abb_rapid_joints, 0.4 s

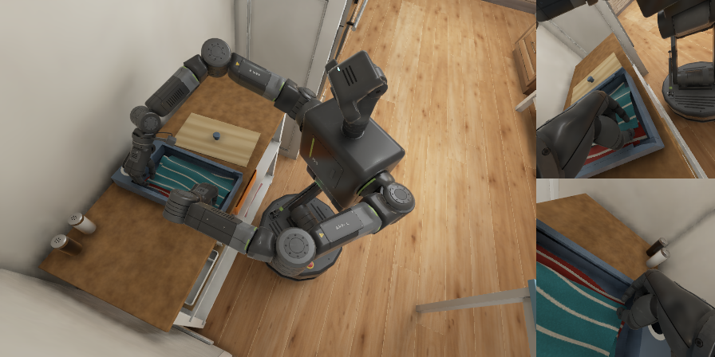R joints -54 135 45 76 132 -39 -23, 627 -291 42, -3 2 -100, 83 56 -1, 5, tips 15 32 124, 16 60 125, 6 44 71, -10 41 63, -22 40 57. L joints 101 0 -91 55 130 -87 -84, 478 -95 42, -1 1 -100, 75 66 0, 5, tips 15 -33 124, 16 -62 125, 6 -44 68, -10 -41 63, -21 -39 57. Torso joints 198. Base. Camera 565 285 834, -34 -41 -85, -85 51 9
T_ROB_R: MoveAbsJ [-53.9,135.0,45.1,76.3,131.6,-38.5,-23.2], vmax, fine, tool0;
T_ROB_R: g_MoveTo 4.6;
T_ROB_R: Set_thumb [15.1,32.3,123.7];
T_ROB_R: Set_index [15.8,59.6,125.2];
T_ROB_R: Set_middle [6.3,44.2,70.6];
T_ROB_R: Set_ring [-10.0,40.8,62.8];
T_ROB_R: Set_little [-21.7,39.8,56.6];
T_ROB_L: MoveAbsJ [100.7,-0.3,-91.3,55.2,129.7,-86.7,-84.1], vmax, fine, tool0;
T_ROB_L: g_MoveTo 4.8;
T_ROB_L: Set_thumb [15.2,-33.2,123.9];
T_ROB_L: Set_index [15.8,-61.7,124.7];
T_ROB_L: Set_middle [6.4,-44.3,68.4];
T_ROB_L: Set_ring [-10.1,-41.0,62.8];
T_ROB_L: Set_little [-21.4,-39.5,56.8];
Set_torso [198.2];
Set_base [0.0,0.0,0.0];

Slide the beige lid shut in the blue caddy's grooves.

T_ROB_R: MoveAbsJ [-48.7,135.8,46.1,74.6,132.8,-44.9,-22.2], vmax, fine, tool0;
T_ROB_R: g_MoveTo 12.8;
T_ROB_R: Set_thumb [15.1,27.3,124.7];
T_ROB_R: Set_index [15.4,66.5,125.5];
T_ROB_R: Set_middle [6.2,43.6,74.2];
T_ROB_R: Set_ring [-10.0,40.4,66.4];
T_ROB_R: Set_little [-21.7,39.8,58.6];
T_ROB_L: MoveAbsJ [106.3,-1.2,-90.4,52.7,133.7,-90.8,-82.7], vmax, fine, tool0;
T_ROB_L: g_MoveTo 13.1;
T_ROB_L: Set_thumb [15.3,-27.0,124.2];
T_ROB_L: Set_index [15.3,-66.2,124.9];
T_ROB_L: Set_middle [6.4,-44.2,71.4];
T_ROB_L: Set_ring [-10.2,-40.8,65.1];
T_ROB_L: Set_little [-21.0,-39.3,59.0];
